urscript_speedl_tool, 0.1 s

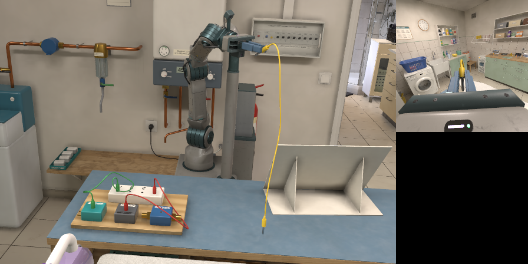R 209 235 1353, 68 4 -73, -73 0 -68, 13. Base. Camera 1705, 1 36 93, 100 -4 0

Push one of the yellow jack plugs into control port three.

speedl(in_tool([0.064, -0.066, -0.015, 0.00, 0.00, 0.00]), a=5)
rq_move(255)
set_base([0.000, 0.000, 0.00])
